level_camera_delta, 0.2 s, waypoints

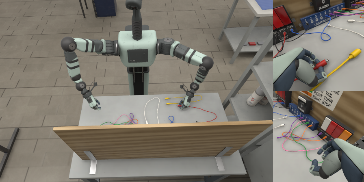R -297 1100 669, 40 91 12, 28 0 -96, 10, tips 14 24 91, 14 55 92, 5 37 62, -8 34 55. L 314 1249 745, -52 85 2, 3 0 100, 2, tips 15 -28 90, 15 -50 91, 5 -37 55, -8 -34 50. Base. Camera 1247, -2 81 59, 100 3 0

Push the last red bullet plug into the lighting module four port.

R500500500500500500501t500500500i500500500m500500500r500500499 L500490500500500500498t500492496i501508497m500500499r500500499 B500500500
